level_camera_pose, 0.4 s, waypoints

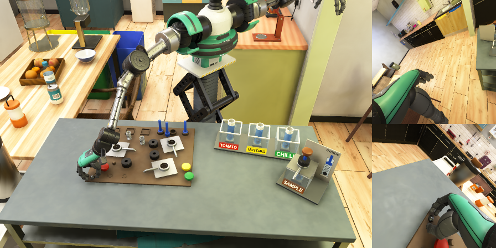R -399 959 832, 1 100 1, -99 1 -11, 26, tips 15 26 124, 24 67 125, 6 67 125, -10 40 66, -21 38 59. L 676 520 1492, 0 100 0, -65 0 76, 96, tips 15 12 123, 21 -106 124, 4 -106 125, -13 -107 122, -28 -104 102. Base. Camera 985, -1 64 77, 100 1 0
R400740458501600501401501489026t500500500i500500500m500500500r500500500l500500500 L669630623500600500435500576096t500500500i500500500m500500500r500500500l500500500 B500500500

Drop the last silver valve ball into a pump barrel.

R400740458501600501401501490013t500507500i500492500m500492500
